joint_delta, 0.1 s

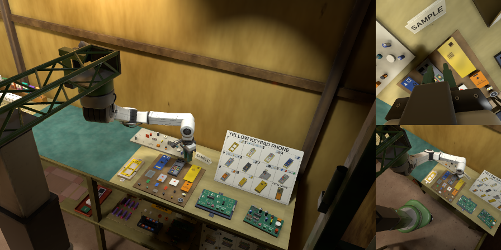R joints -20 53 87 91 -49 -89 -40, 725 -266 935, 8 -5 -100, -49 -87 0, 25. Torso joints 591. Base. Camera -507 -770 2084, 76 32 -57, 43 -90 7

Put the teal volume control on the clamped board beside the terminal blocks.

R455503488475505509482500 T501 B500500500
